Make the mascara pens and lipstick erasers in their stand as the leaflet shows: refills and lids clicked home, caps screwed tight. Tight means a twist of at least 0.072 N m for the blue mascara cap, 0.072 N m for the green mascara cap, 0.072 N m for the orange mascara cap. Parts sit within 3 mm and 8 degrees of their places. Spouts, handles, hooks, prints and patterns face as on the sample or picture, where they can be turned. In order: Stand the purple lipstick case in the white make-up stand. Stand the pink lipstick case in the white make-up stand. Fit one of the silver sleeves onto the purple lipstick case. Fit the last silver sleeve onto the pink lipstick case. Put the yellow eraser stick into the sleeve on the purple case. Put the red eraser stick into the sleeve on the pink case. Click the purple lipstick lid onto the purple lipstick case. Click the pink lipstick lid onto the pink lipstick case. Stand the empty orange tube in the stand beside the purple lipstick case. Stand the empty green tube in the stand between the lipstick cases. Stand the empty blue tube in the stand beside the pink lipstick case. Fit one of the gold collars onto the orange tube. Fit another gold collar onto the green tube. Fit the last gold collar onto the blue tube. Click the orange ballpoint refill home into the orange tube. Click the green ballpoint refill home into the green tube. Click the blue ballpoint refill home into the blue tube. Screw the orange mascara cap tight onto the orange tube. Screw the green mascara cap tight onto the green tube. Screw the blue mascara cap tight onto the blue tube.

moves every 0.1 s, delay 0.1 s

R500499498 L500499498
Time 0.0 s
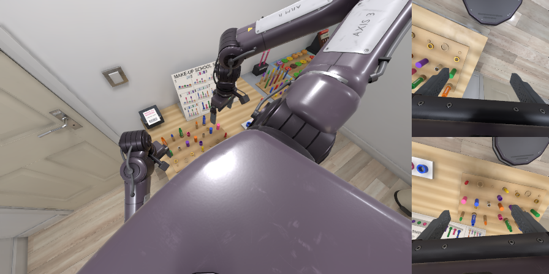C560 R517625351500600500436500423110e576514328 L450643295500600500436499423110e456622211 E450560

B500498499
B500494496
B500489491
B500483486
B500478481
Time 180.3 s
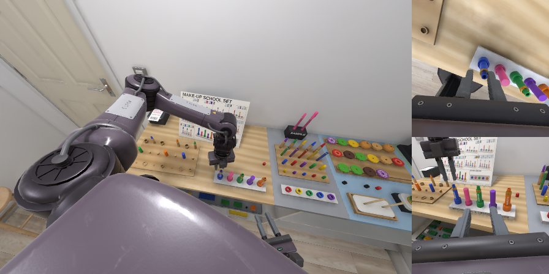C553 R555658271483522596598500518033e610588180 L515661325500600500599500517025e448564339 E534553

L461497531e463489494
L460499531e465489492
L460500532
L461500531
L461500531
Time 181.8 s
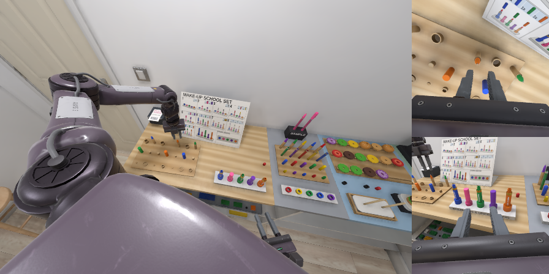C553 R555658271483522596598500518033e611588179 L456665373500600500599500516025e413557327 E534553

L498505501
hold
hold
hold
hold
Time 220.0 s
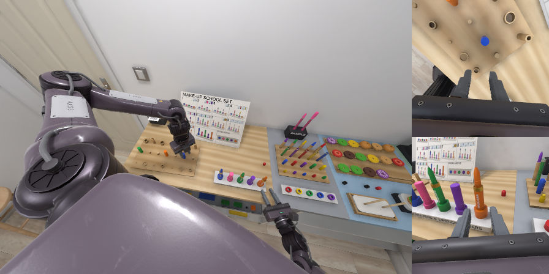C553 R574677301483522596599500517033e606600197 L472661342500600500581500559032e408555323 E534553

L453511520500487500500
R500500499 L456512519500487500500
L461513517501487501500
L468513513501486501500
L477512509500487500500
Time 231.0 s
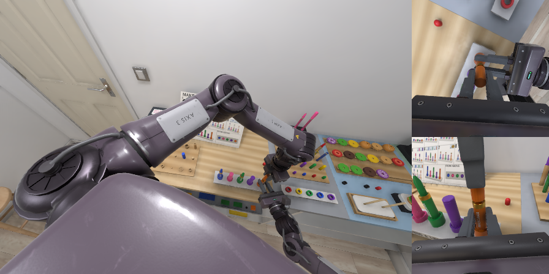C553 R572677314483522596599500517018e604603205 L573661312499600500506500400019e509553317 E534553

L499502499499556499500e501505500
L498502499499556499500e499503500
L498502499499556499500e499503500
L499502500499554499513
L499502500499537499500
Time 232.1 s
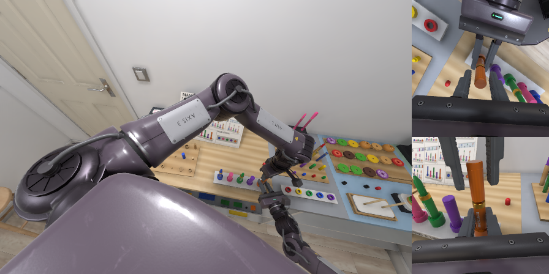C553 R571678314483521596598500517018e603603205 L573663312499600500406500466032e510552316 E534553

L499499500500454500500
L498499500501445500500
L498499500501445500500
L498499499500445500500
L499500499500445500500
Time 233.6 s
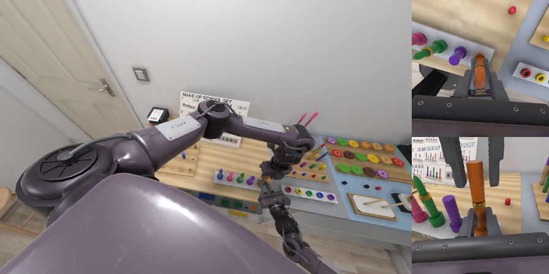C553 R571677314483521596599500517018e603603205 L572662312500600500599500516032e502572319 E534553

L499499499500445501500e503501497
L498499500500445501500e503497498
L499498500500445500500e503499499
L498500499500445500500e502500499
L498500499500445501500e502501498
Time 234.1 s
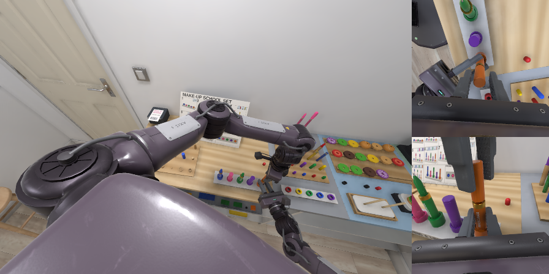C553 R571677314483521596599500517018e603603205 L573662312500600500535500594032e502572319 E534553

L499499499500449501500e502499498
L499499499500468500500
hold
L498499500500498500500
L498499500500500500485
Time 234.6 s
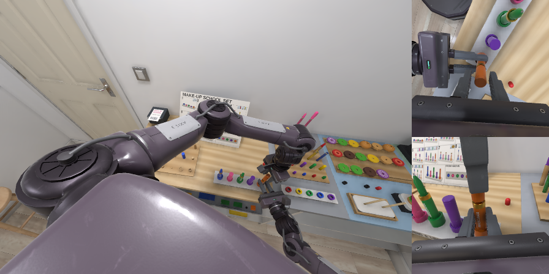C553 R571677314483521596599500517018e603603205 L573662312500600500477500597032e503572319 E534553

hold
hold
hold
hold
hold
L498499499500504500496
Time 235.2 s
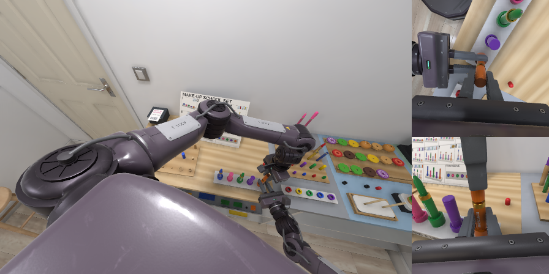C553 R571677314483522596598500517018e603603205 L573662312500600500477500597019e503572319 E534553

L498499499500523500500
L498500499500544499500
L498500500500553499500
L498500500500555500500e507485498
L499500500500555500500
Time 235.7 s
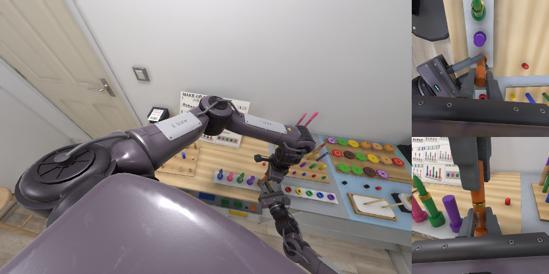C553 R572677314483522596599500517018e604603205 L573662312500600500540500591019e503569319 E534553

L499500500500555499500
L498500500500555499500
L498500500500555499500
L499500500500555499500e507484496
L499500500500555499500
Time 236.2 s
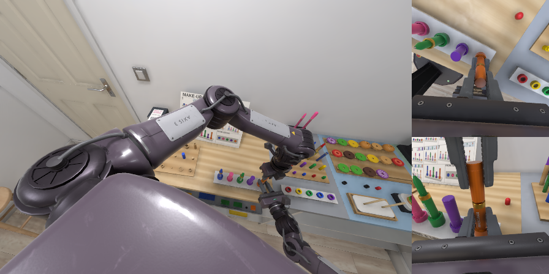C553 R572677314483522596599500517018e604603205 L573662312500600500599500511019e506561319 E534553

L499500500500555499500
L499500500500555499500
L499500500500555499500e502494496
L499500500500555498500e500500500
L500500500500555498500e500503501
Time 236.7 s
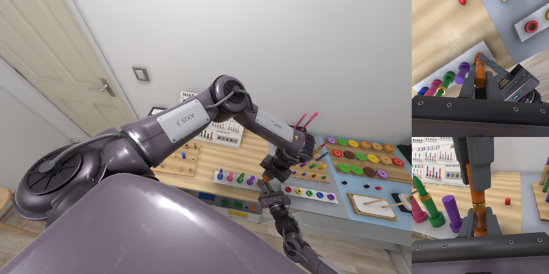C553 R572677314483522596599501517018e604603205 L572662312499600500559501419019e509554317 E534553

L500500500499555499500e502503499
L500500499499555499500e499503499
L500500499499555499500e500502499
L499500499499555499500e500504500
L499500499499555499500e499502499
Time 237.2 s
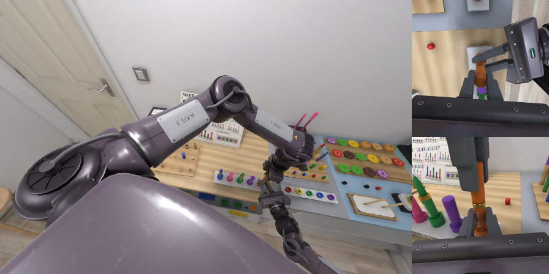C553 R572677314483522596599501517018e603603205 L572662312499600500460500408019e509554317 E534553

L499500499499555499500e502501499
L499500498499552499513e502501499
L499500498500532499500
hold
hold
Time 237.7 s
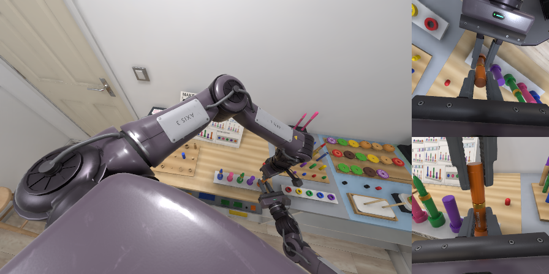C553 R572677313483521596599500517018e603603205 L572662312500600501406500465019e509553317 E534553

L499500499499500500500
hold
L498499500500500500500
hold
hold
L499499500500477500500
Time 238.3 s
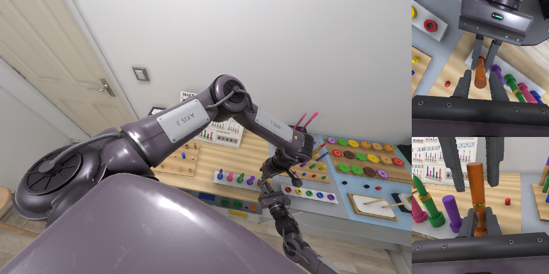C553 R571677314483521596599500517018e603603205 L573663312500600500406500466032e509553317 E534553

L499499500500453500500
L498499500501445500500
L498499499501446501500
L499499499500445501500
L499499499500445500500
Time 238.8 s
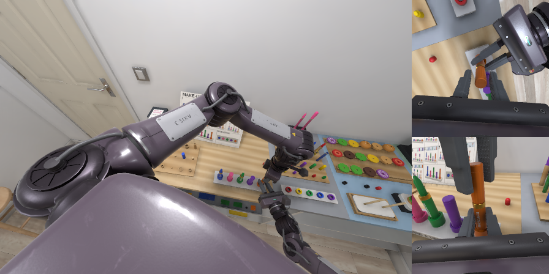C553 R571677314483521596599500517018e603603205 L573662312500600500447500415032e506560319 E534553

L499500500500445500500
L498500500500445500500
L498499499501445501500
L499499499501445501500
L499499499500445500500
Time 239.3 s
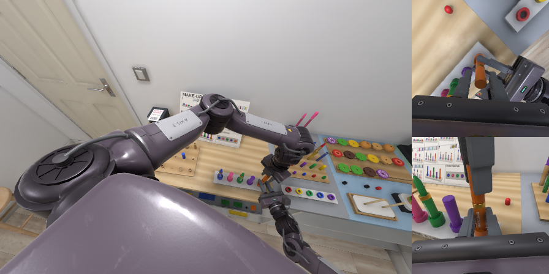C553 R572677313483521596599500517018e603603205 L572662312500600500555500417032e504568319 E534553

L498499500500445500500
L498499500500445501500e501505497
L499500499500445501500e503499497
L500499499501445500500e502500498
L499499499500445500500e502500499
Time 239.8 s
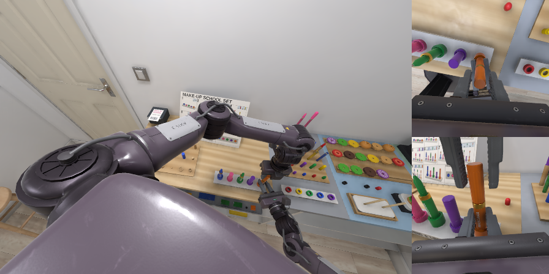C553 R572677313483521596599500517018e603603205 L573663312500600500600500506032e503572319 E534553

L498499499500445500500e501500499
L498499500500445501500e502500498
L498499499500445501500e502500498
L499499499500445500500e501501499
L499499499500445500500e501499499
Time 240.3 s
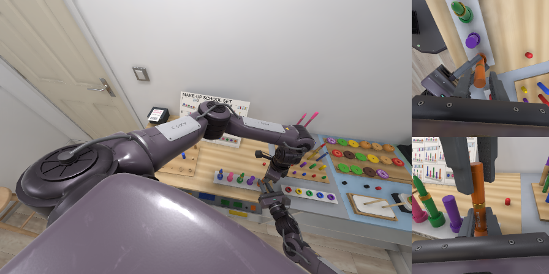C553 R572677314483521596599500517018e603603205 L573663312500600500554500584032e503573319 E534553

L498499500500449501500
L498499500500468500500
L498500499500489500500
hold
L499499499500500500484
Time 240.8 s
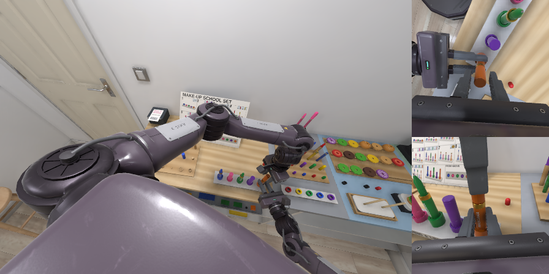C553 R572678314483521596599500517018e603603205 L573663312500600500476500597032e502574318 E534553

hold
L498499500
hold
hold
hold
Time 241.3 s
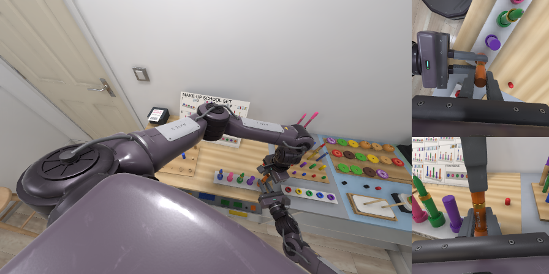C553 R572678314483522596599500517018e603603205 L573663312500600500476500597019e502574318 E534553

L498499499500504500500
L498499499500524500496
L498499499500544499500e504488502
L498500499500553499500
L499500500500555500500
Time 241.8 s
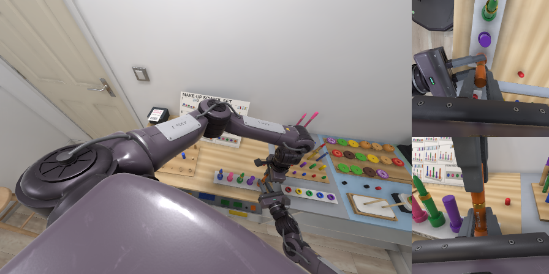C553 R571677314483522596599500517018e603603205 L573663312500600500521500598019e503571319 E534553

L499500500500555500500
L498500500500555499500
L498500500500555499500
L499500500500555499500e508484497
L499500500500555499500
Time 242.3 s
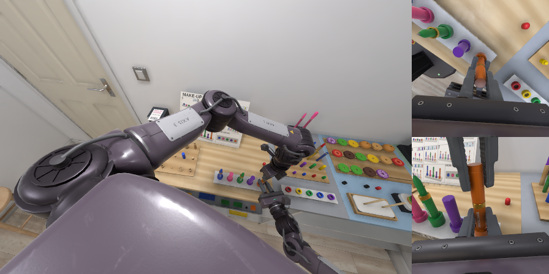C553 R572677314483522596599500517018e604603205 L573663312500600500595500531019e505565319 E534553

L499500500500555499500
L499500500500555499500
L499500500500555499500
L499500500500555499500e504491496
L500500500500555499500e502497497
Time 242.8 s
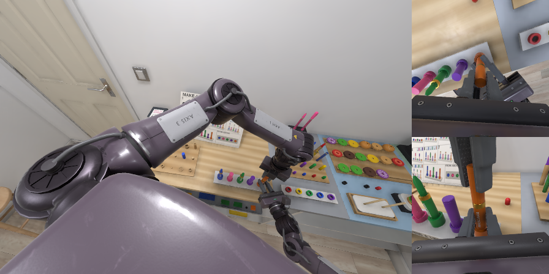C553 R572677314483522596599500517018e604603205 L572663312499600500581501441019e508556317 E534553

L500500500500555499500e500501498
L500500500499555498500e500500500
L499500499499555499500e500500499
L498500499499555499500e501501500
L498500499499555499500e500501500
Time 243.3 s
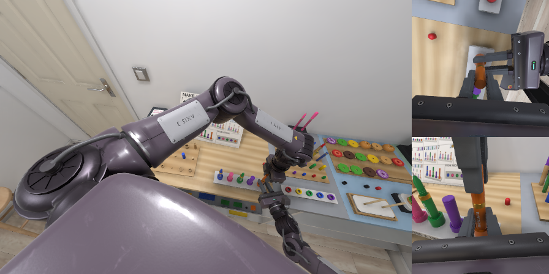C553 R572677314484522596599500517018e603603205 L573663312500600501480501402019e509554317 E534553

L497499499499556499500e500501501
L498500500499555500500e500504499
Re500501501 L499500499499552500507
L499499499500533500500e503499497
L499499499500512500505
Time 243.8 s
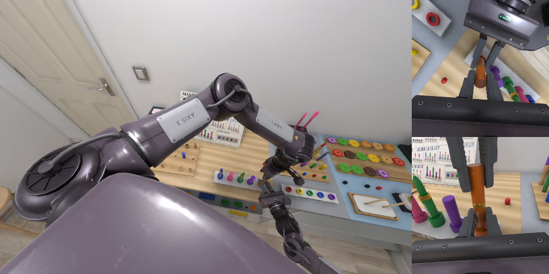C553 R572677314483522596599501517018e604603205 L573663312500600500408500462019e509553317 E534553

hold
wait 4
R499500499500500499516 L499499499500500500513
hold
hold
hold
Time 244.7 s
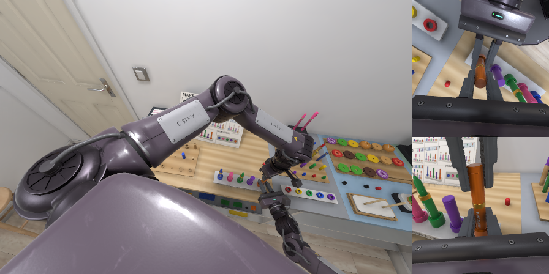C553 R572677314483521596599501517018e603603205 L573663312500600501406500466019e509554317 E534553

hold
hold
hold
hold
R499498497 L498497500
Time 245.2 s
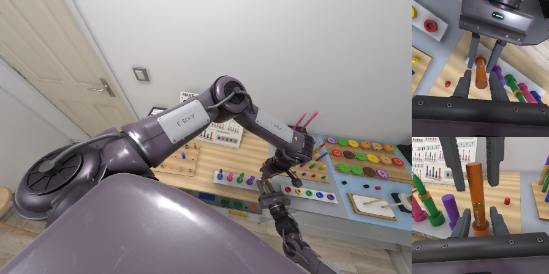C553 R571678313483522596599500517034e603603205 L573663312500600500406500466032e509554317 E534553

R500499492 L498493500
R501499485 L498486500
R501499479 L498479500
R495499478 L494478501500498500500
R485499482 L486483503500494500500
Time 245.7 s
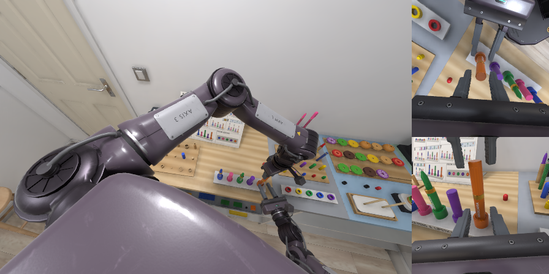C553 R572677306483522596599500517034e604602201 L572656312500600500406500465032e508550318 E534553

R476500490 L473490507500489500500
R471499498 L461495511500484500500
R469499502 L453499515500482500500
R469499504 L449501515499482500500
R471500504 L448502514500482500500
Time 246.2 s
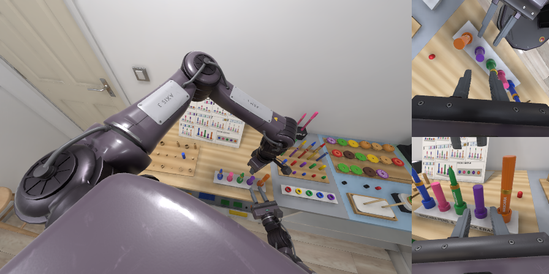C553 R559677303483522596599500517034e602604200 L554653317500600500418500442032e494546329 E534553

R473500503 L448502514500481500500
R479499503 L448503514500481500500
R486499502 L448504514500482501500
R492499501 L448504514500482501500
L448504515500482500500
